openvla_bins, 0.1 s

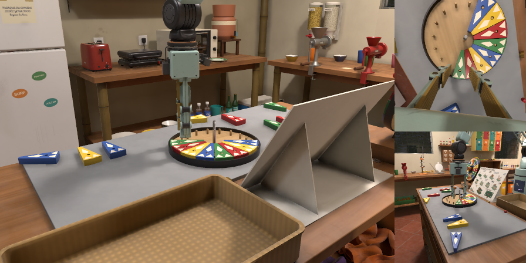R -42 -16 1036, 0 94 34, 17 34 -93, 62. Base. Camera 431, -1 -94 -34

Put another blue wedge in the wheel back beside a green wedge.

111 128 126 128 128 128 89 128 128 128
